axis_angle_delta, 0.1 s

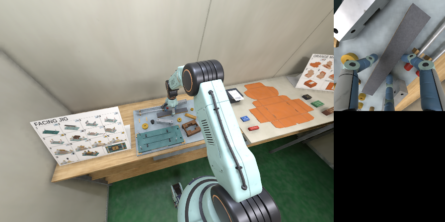R 560 28 36, -3 1 -100, 100 0 -3, 61, tips 0 -38 149, 33 20 149, -33 20 149. Base. Camera 44 192 734, 59 -15 -79, -24 -97 0

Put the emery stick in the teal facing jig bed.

position: 0.0 0.0 0.0; gripper: 5.6; thumb: 0.0 0.3 0.1; index: -0.3 -0.2 0.1; middle: 0.2 -0.2 0.1
base: 0.0 0.0 0.0
